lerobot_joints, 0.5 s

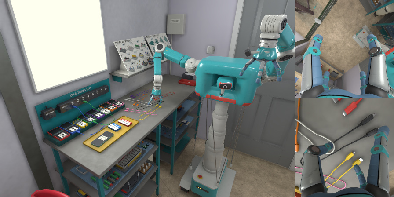R joints 46 114 -87 133 -106 52 136, 217 -514 42, -2 -12 -99, 16 98 -12, 76, tips 0 -45 123, 91 0 113, 0 44 123, -95 0 110. L joints 127 35 -104 29 -52 114 -70, 538 218 487, 0 -1 -100, 0 -100 1, 126, tips 0 73 123, 73 0 123, 0 -73 123, -73 0 123. Torso joints 510. Base. Camera 1444 232 741, -75 -51 -42, -55 83 -2
{"right_j1.pos": 46.4, "right_j2.pos": 114.4, "right_j3.pos": -86.7, "right_j4.pos": 132.6, "right_j5.pos": -105.7, "right_j6.pos": 51.6, "right_j7.pos": 136.1, "right_grip.pos": 60, "right_thumb_x.pos": 0.0, "right_thumb_y.pos": -44.7, "right_thumb_z.pos": 123.0, "right_index_x.pos": 91.4, "right_index_y.pos": 0.0, "right_index_z.pos": 112.7, "right_middle_x.pos": 0.0, "right_middle_y.pos": 44.4, "right_middle_z.pos": 123.1, "right_ring_x.pos": -95.1, "right_ring_y.pos": 0.0, "right_ring_z.pos": 109.6, "left_j1.pos": 126.9, "left_j2.pos": 35.0, "left_j3.pos": -104.3, "left_j4.pos": 28.8, "left_j5.pos": -51.8, "left_j6.pos": 113.9, "left_j7.pos": -69.7, "left_grip.pos": 100, "left_thumb_x.pos": 0.0, "left_thumb_y.pos": 72.7, "left_thumb_z.pos": 123.1, "left_index_x.pos": 72.8, "left_index_y.pos": 0.0, "left_index_z.pos": 123.1, "left_middle_x.pos": 0.0, "left_middle_y.pos": -72.7, "left_middle_z.pos": 123.1, "left_ring_x.pos": -72.8, "left_ring_y.pos": 0.0, "left_ring_z.pos": 123.1, "t1.pos": 510.5, "forward.pos": 0.0, "left.pos": 0.0, "turn_left.pos": 0.0}

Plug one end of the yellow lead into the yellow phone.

{"right_j1.pos": 44.6, "right_j2.pos": 109.2, "right_j3.pos": -87.1, "right_j4.pos": 132.5, "right_j5.pos": -113.6, "right_j6.pos": 55.7, "right_j7.pos": 147.7, "right_grip.pos": 60, "right_thumb_x.pos": 0.0, "right_thumb_y.pos": -44.6, "right_thumb_z.pos": 123.5, "right_index_x.pos": 94.4, "right_index_y.pos": 0.0, "right_index_z.pos": 109.8, "right_middle_x.pos": 0.0, "right_middle_y.pos": 44.9, "right_middle_z.pos": 123.7, "right_ring_x.pos": -97.0, "right_ring_y.pos": 0.0, "right_ring_z.pos": 107.7, "left_j1.pos": 126.9, "left_j2.pos": 35.0, "left_j3.pos": -104.3, "left_j4.pos": 28.7, "left_j5.pos": -51.8, "left_j6.pos": 113.9, "left_j7.pos": -69.7, "left_grip.pos": 100, "left_thumb_x.pos": 0.0, "left_thumb_y.pos": 72.7, "left_thumb_z.pos": 123.1, "left_index_x.pos": 72.8, "left_index_y.pos": 0.0, "left_index_z.pos": 123.1, "left_middle_x.pos": 0.0, "left_middle_y.pos": -72.8, "left_middle_z.pos": 123.1, "left_ring_x.pos": -72.8, "left_ring_y.pos": 0.0, "left_ring_z.pos": 123.1, "t1.pos": 510.5, "forward.pos": 0.0, "left.pos": 0.0, "turn_left.pos": 0.0}
